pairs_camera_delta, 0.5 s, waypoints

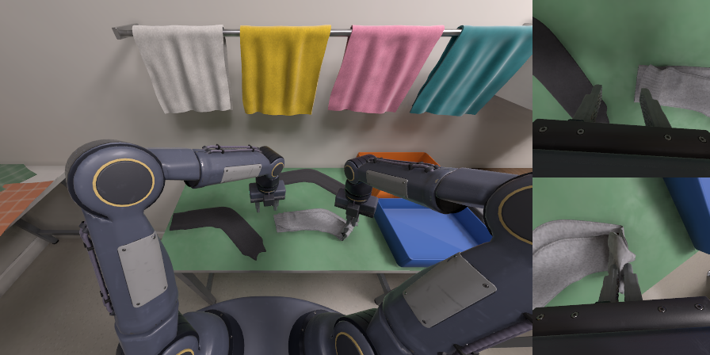R 292 150 608, 17 77 61, 82 24 -53, 7. L 2 109 639, -1 67 74, 99 -9 10, 51. Base. Head 0 45. Camera 622, 0 -71 -71

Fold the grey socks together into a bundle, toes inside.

R: position x=-30 y=-11 z=+18 rotation rx=-2.0 ry=-0.3 rz=-5.7 grip=+1 | L: position x=+0 y=+0 z=+0 rotation rx=+0.9 ry=-0.1 rz=+0.0 | base forward=+0 left=+0 turn_left=+0.0
